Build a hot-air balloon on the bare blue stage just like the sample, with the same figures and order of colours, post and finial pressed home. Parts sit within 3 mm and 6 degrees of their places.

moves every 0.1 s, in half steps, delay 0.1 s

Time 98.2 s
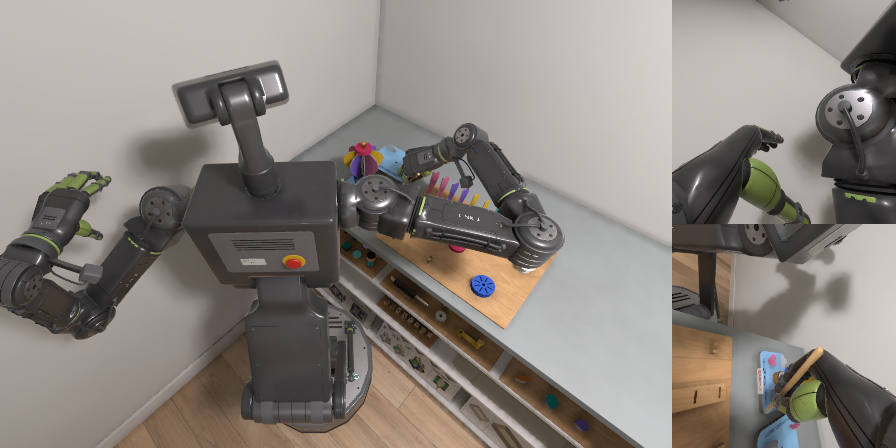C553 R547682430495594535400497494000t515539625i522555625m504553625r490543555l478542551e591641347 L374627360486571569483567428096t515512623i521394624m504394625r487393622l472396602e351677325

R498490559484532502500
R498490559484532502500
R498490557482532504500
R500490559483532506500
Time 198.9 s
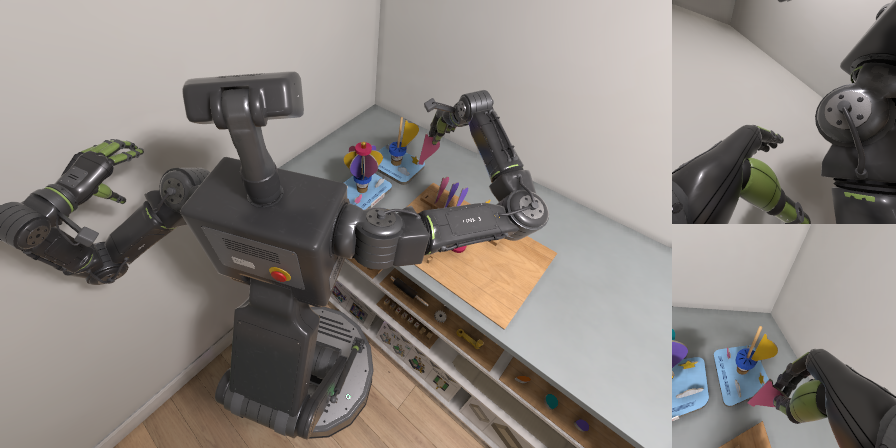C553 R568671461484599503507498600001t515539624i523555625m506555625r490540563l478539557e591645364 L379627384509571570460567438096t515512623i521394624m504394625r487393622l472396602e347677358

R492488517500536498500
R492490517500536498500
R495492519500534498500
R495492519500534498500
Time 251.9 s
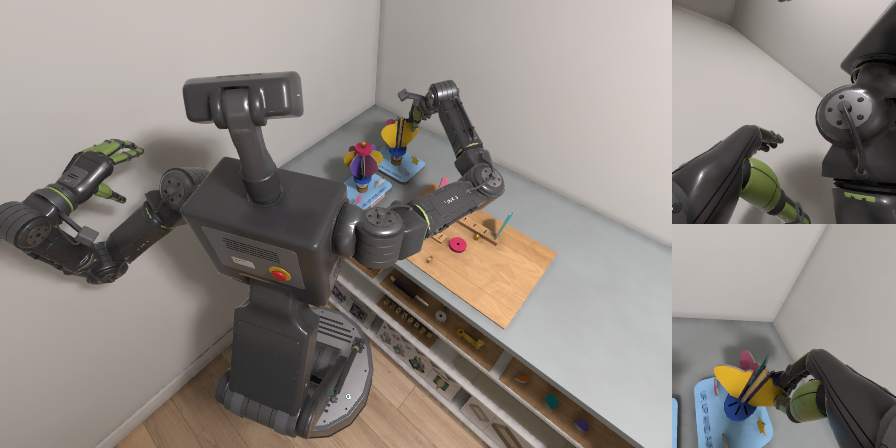C553 R557680488487599504501496600000t515539624i524553626m506555625r490540563l479539557e579650390 L379627384509571570460567438096t515512623i521394624m504394625r487393622l472396602e346677358

hold
hold
Rt500502500i500499500m500499500
Rt501500500i500500501m500499500
Rt500498500i500502500m500502500
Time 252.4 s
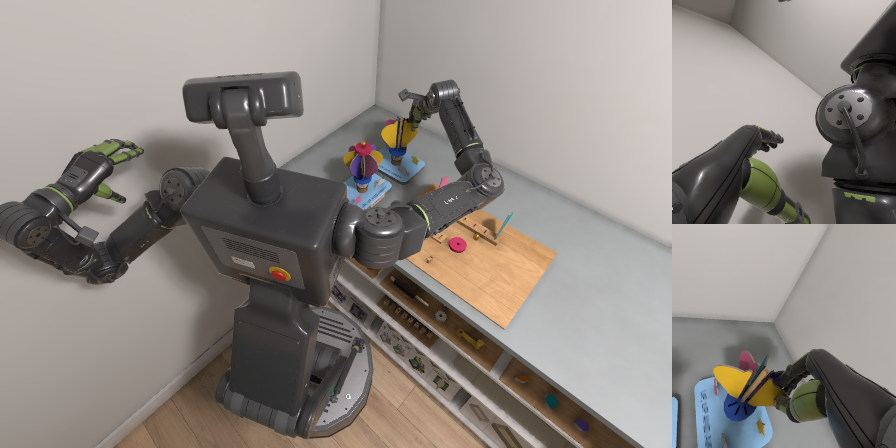C553 R557680488487599504501496600001t515539625i524554626m506555625r490540563l479539557e579650390 L379627384509571570460567438096t515512623i521394624m504394625r487393622l472396602e346677358

Rt500496499i500506500m500505499
Rt500495500i500507500m500505500
Rt500497500i500505499m500502500r500500501l500500501
Rm500501500r500500502l500500502
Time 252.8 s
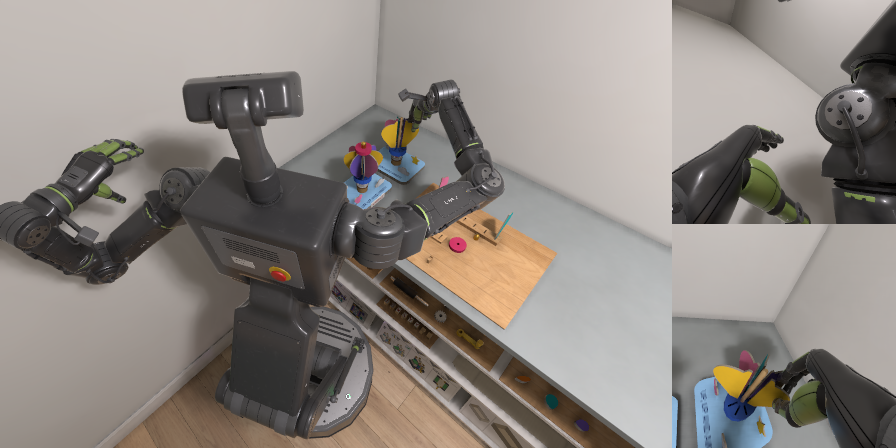C553 R557680488487599504501496600010t515534624i524560626m506560625r490540563l479539557e579650390 L379627384509571570460567438096t515512623i521394624m504394625r487393622l472396602e346677358

hold
Rr500500502
hold
Rm500500501
Rl500500501
hold
R502484498
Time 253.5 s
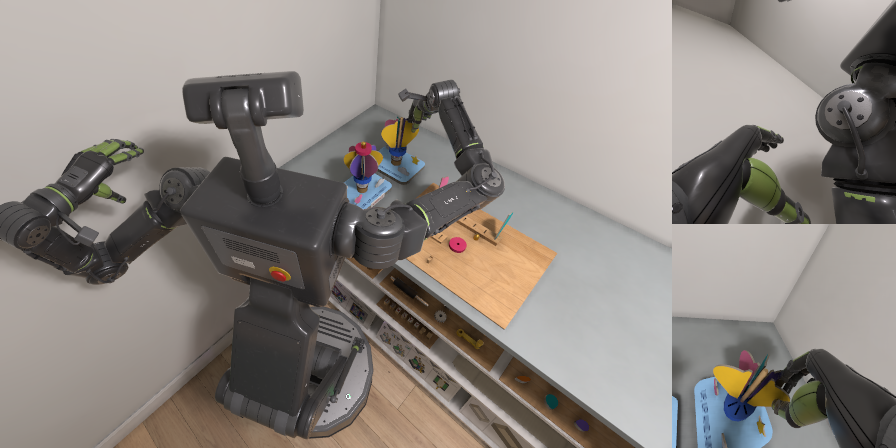C553 R557680488487599504501496600011t515534624i524560625m506560626r490540566l478539559e579650390 L379627384509571570460567438096t515512623i521394624m504394625r487393622l472396602e346677358

R506458497
R512442486500494500500
R518444471500486500500
R526468452498478502500
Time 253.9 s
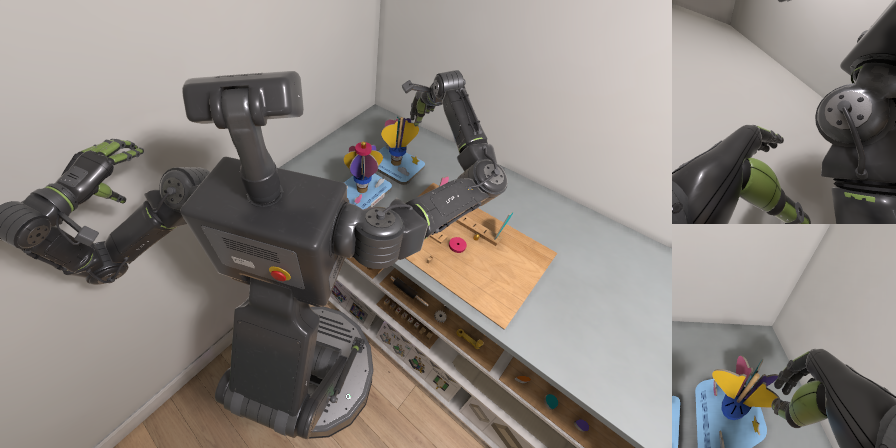C553 R558671487487599504498496600011t515534624i524560625m506560626r490540566l478539560e579647390 L379627384509571570460567437096t515512623i521394624m504394625r487393622l472396602e346677358

R532500435496468503500
R534522427496464503500
R534526427497462505500
R532526427497460505500
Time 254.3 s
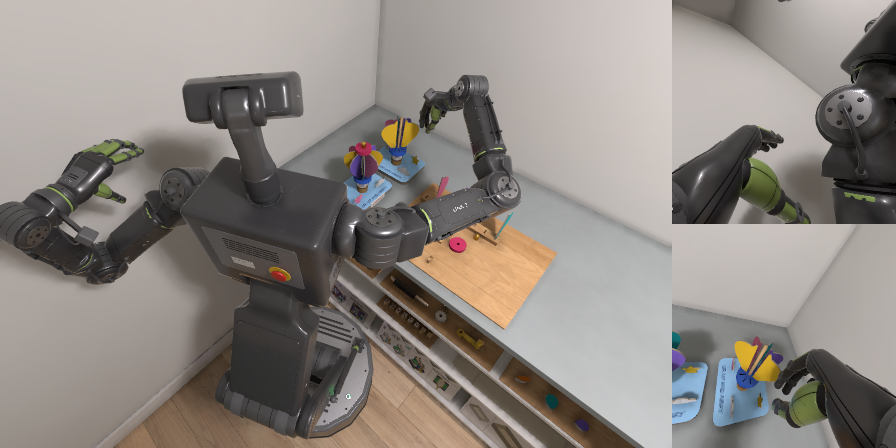C553 R565671473485599499475497597011t515534624i524560625m506560626r490540566l478539560e584648381 L379627384509571570460567438096t515512623i521394624m504394625r487393622l472396602e346677358

R532526427496462503500e518506453
R530528427496462503500
R530528427496462503500
R530530427494462501500
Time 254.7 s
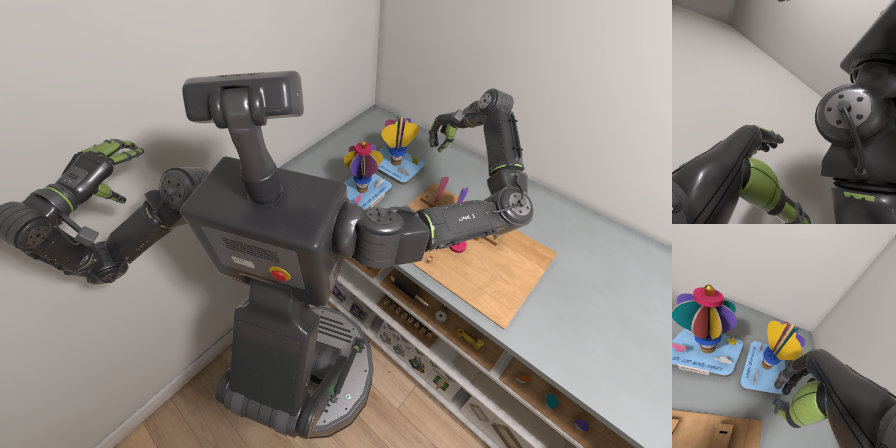C553 R572677456484598492448498586011t515534624i524560625m506560626r490540566l478539560e588650371 L379627384509571570460567438096t515512623i521394624m504394625r487393622l472396602e347677359

R533530429494462501500
R526540442496468501500
R515556466498480500500
R506562485
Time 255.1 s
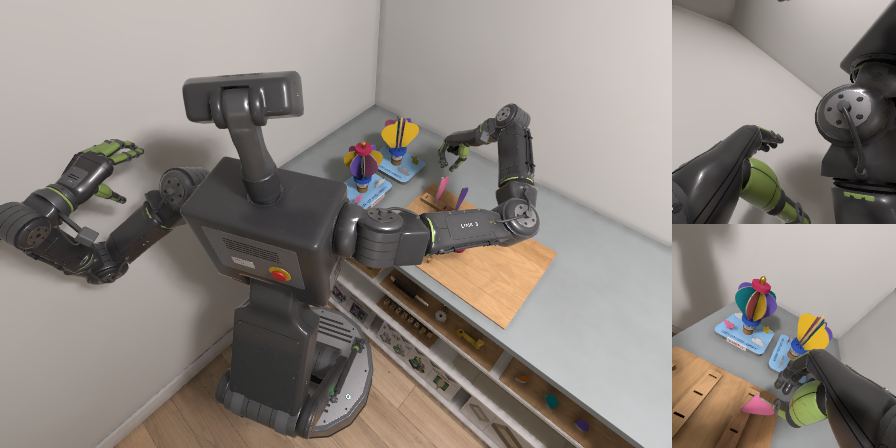C553 R578685442486598486429500570011t515534624i524560625m506560626r490540566l478539560e590652364 L379627384509571570460567438096t515512623i521394624m504394625r487393622l472396602e347677358

R502554498498498500500
R500534502
R498514502
hold
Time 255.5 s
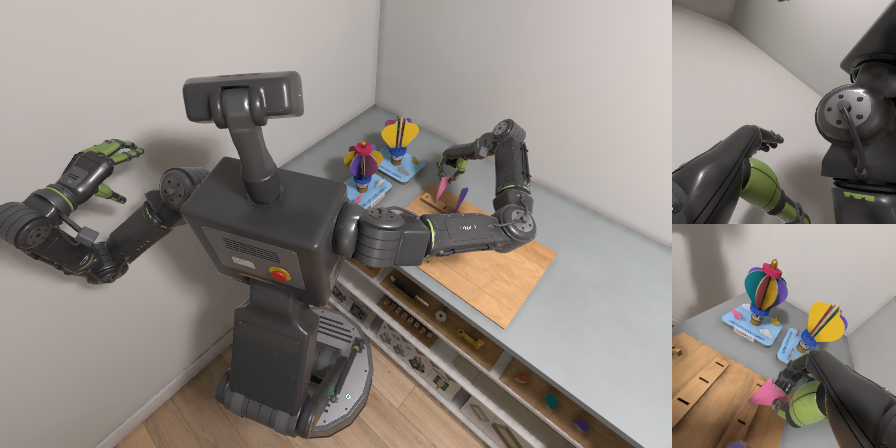C553 R579695441486598485427500569011t515534624i524560625m506560626r490540566l478539560e589656363 L379627384509571570460567438096t515512623i521394624m504394625r487393622l472396602e347677358

hold
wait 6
R498500502
hold
hold
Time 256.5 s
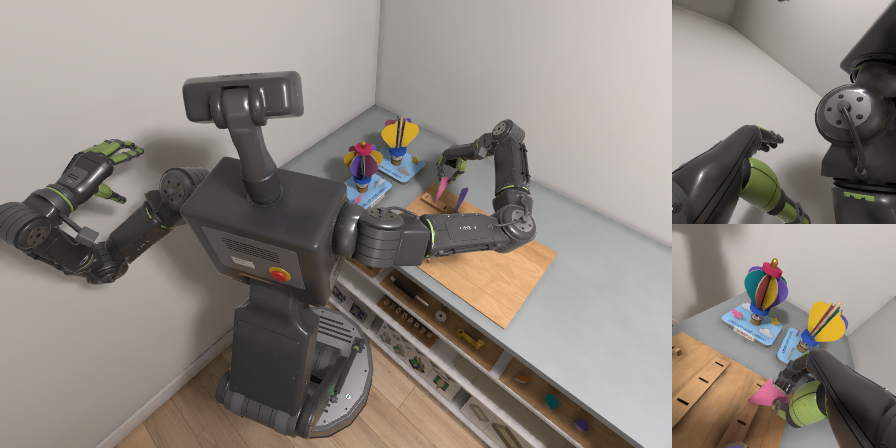C553 R579695442486598485428500569011t515534624i524560625m506560626r490540566l478539560e589656363 L379627384509571570460567438096t515512623i521394624m504394625r487393622l472396602e347677358

hold
Rt500505500i500496501m500494500
hold
Rt500505500i500494500m500494500
Rt500505500i500492499m500495499
R500488500t500501499i499496499m500498499
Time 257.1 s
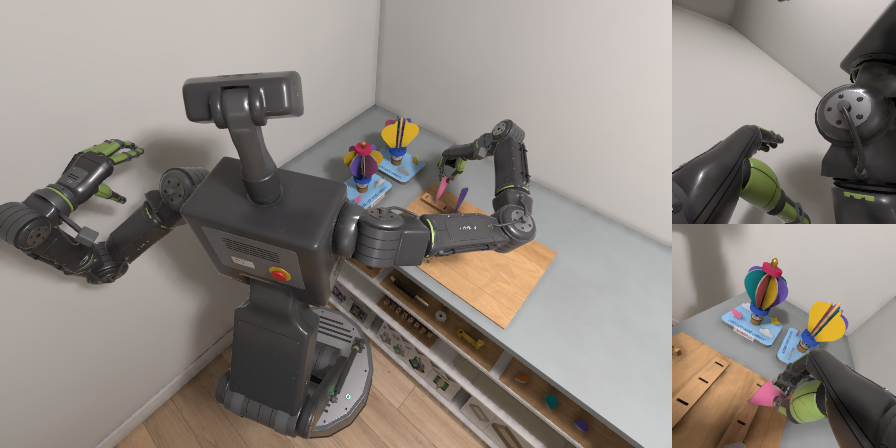C553 R579695442486598485428500569002t515538625i524556626m507555626r490540566l478539560e589656363 L379627384509571570460567438096t515512623i521394624m504394625r487393622l472396602e347677358

R500468500t500503498i499499499r500500499l501500499
R498446500r500500498l501500498
R498426500r500500497e505472503
R497424505500508500500l500500498e506468503
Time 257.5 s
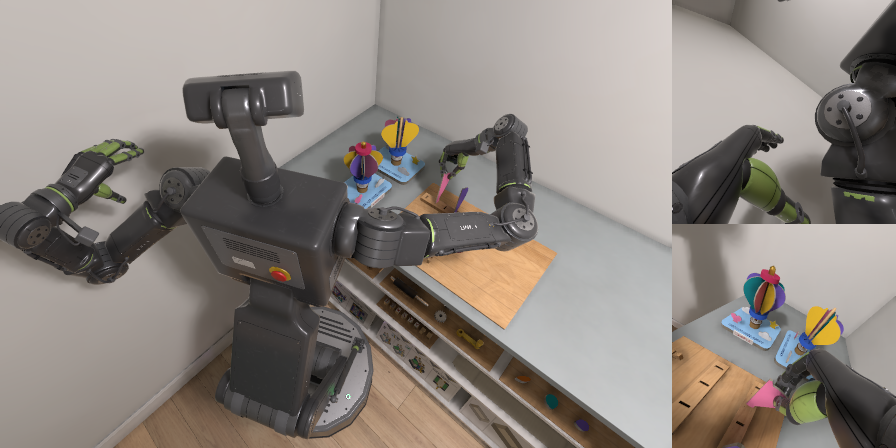C553 R579689442486598485428500569001t515538624i524554625m507554626r490540565l479539559e590654363 L379627384509571570460567438096t515512623i521394624m504394625r487393622l472396602e347677358

R492442515502522500500
R491466519502532500500
R491480521502536502500
R489488524502536502500
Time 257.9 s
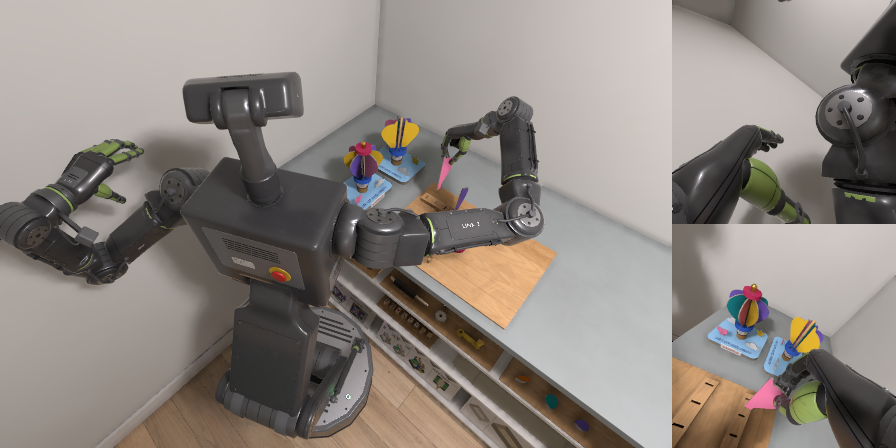C553 R577677444485598488438500578001t515539624i524554625m507554626r490540563l479539557e591649363 L379627384509571570460567438096t515512623i521394624m504394625r487393622l472396602e346677358

R489492524502536500500
R489492522502536500500
R489490522504536499500
R489490522504536499500
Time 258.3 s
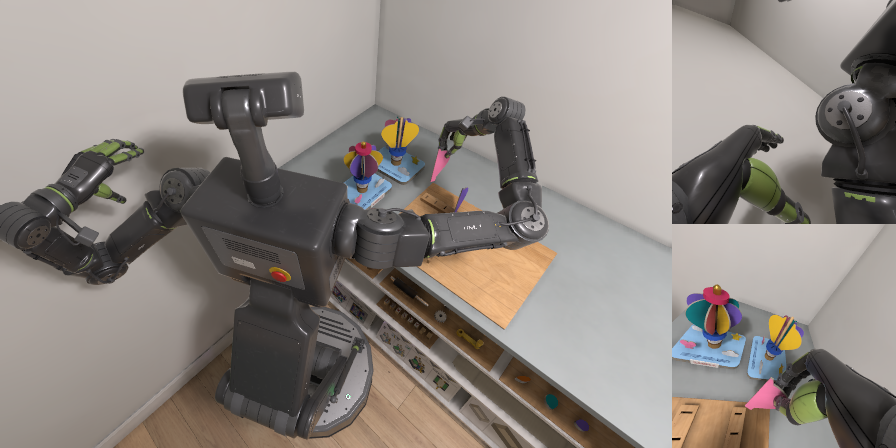C553 R575675449482598494461498592001t515539624i524554625m507554626r490540563l479539557e592649360 L379627384509571570460567438096t515512623i521394624m504394625r487393622l472396602e346677358

R489490524502538500500
R489490524502538500500
R487490524502536498500
R489492522502536498500
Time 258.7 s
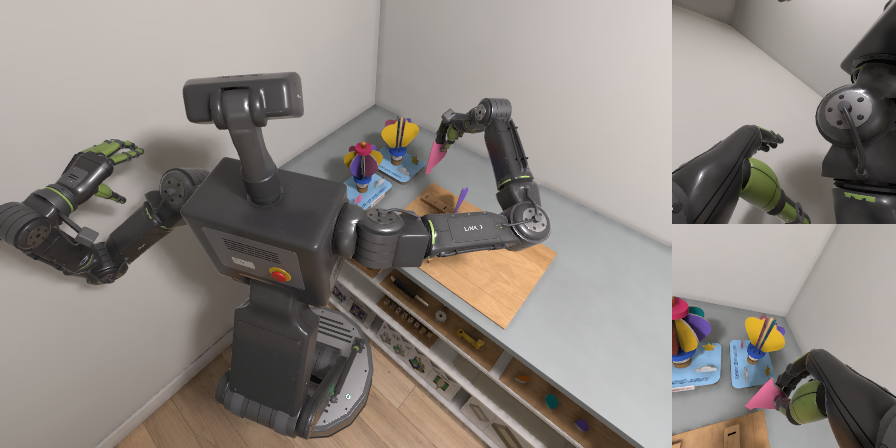C553 R573673454482598501488497599001t515539624i524554625m507554626r490540563l479539557e592648359 L379627384509571570460567438096t515512623i521394624m504394625r487393622l472396602e346677358

R489490524502536500500
R489490524502536500500
R487492522502536498500e497492521
R487492522500536498500
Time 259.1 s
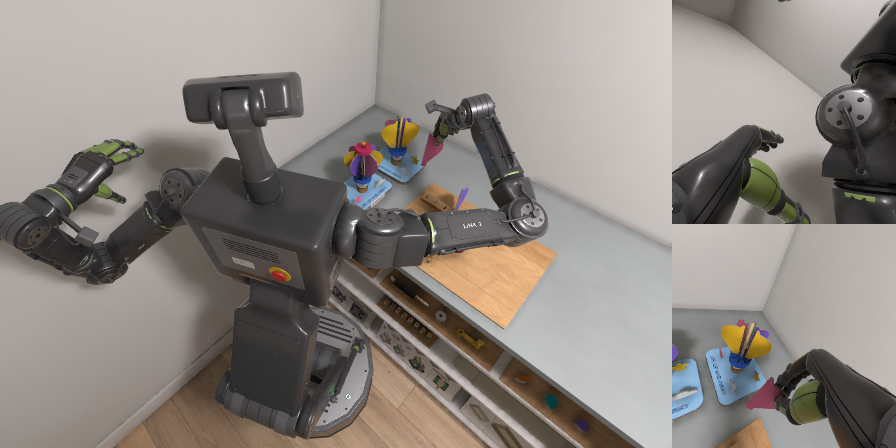C553 R570671459484599507515496599001t515539624i524554625m507554626r490540563l479539557e591648362 L379627384509571570460567438096t515512623i521394624m504394625r487393622l472396602e346677358

R489490524500536498500
R487490524502536498500
R487492524502536498500
R487492524500536498500
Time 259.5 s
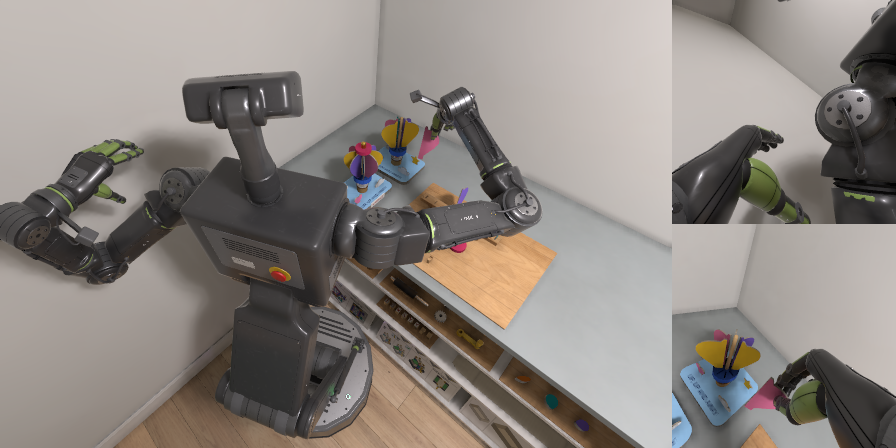C553 R568669464489599511541494591001t515539624i524554625m507554626r490540563l479539557e590647368 L379627384509571570460567438096t515512623i521394624m504394625r487393622l472396602e347677358

R487492524500536498500
R478498531502532498500
R464508543502526498500m499498499r500501499
R456518546500516500500
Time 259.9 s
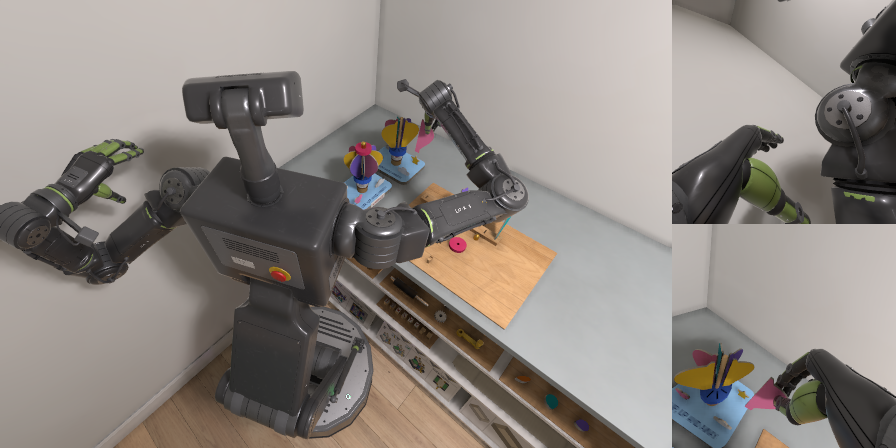C553 R564668470494599514563493577001t515539624i524554625m507554626r490540563l479539557e586647379 L379627384509571570460567438096t515512623i521394624m504394625r487393622l472396602e347677358

R459522540
R471516526500502500500e482500529
R487508512
hold
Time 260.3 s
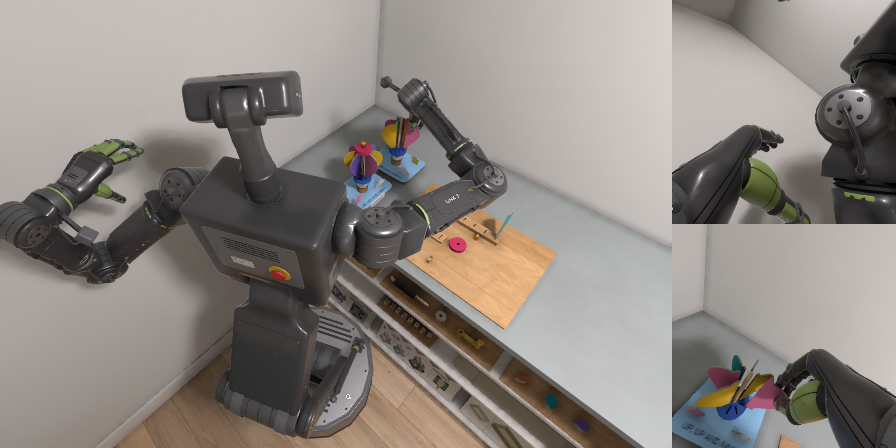C553 R556672478495599514569493572000t515539624i524554625m506554625r490541562l479539557e579648389 L379627384509571570460567437096t515512623i521394624m504394625r487393622l472396602e347677358

hold
hold
hold
hold
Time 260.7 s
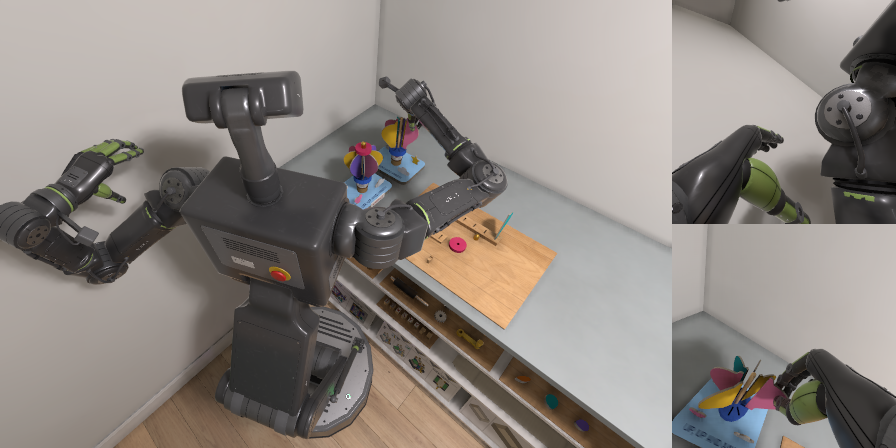C553 R555672479495599515569493572000t515539624i524554625m506553625r490541562l479539557e579648390 L379627384509571570460567438096t515512623i521394624m504394625r487393622l472396602e347677358

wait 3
R504498497
hold
hold
R500500500
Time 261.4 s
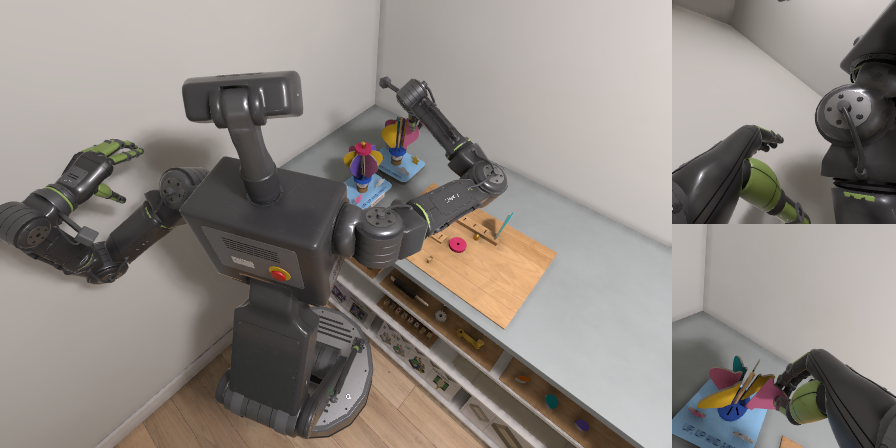C553 R556672478495599515569493572000t515539624i524554625m506553625r490541562l479539557e579647389 L379627384509571570460567438096t515512623i521394624m504394625r487393622l472396602e347677358

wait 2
R497502505500496498500
R493506507502492498500
R491508509502492498500
R493508509502494498500
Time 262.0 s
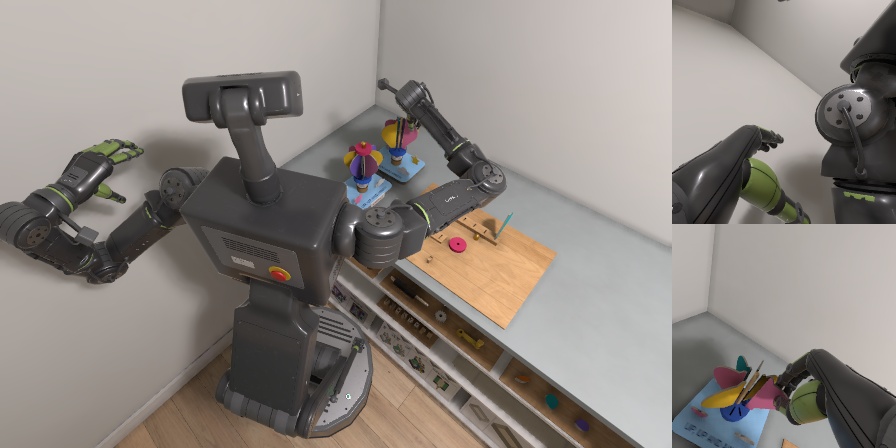C553 R555673479496599515566491575000t515539624i524554625m506553625r490541562l479539557e579648390 L379627384509571570460567438096t515512623i521394624m504394625r487393622l472396602e347677358

R495506507
hold
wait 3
R502498500500498500500
R502500502
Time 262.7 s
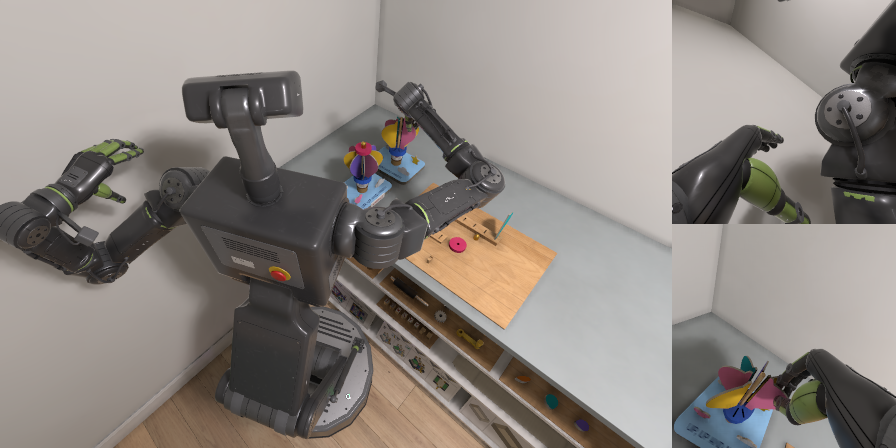C553 R554674481496599516564490576000t515539624i524554625m506553625r490541562l479539557e579649390 L379627384509571570460567438096t515512623i521394624m504394625r487393622l472396602e347677358

R502502502
hold
R500502500
R502504500
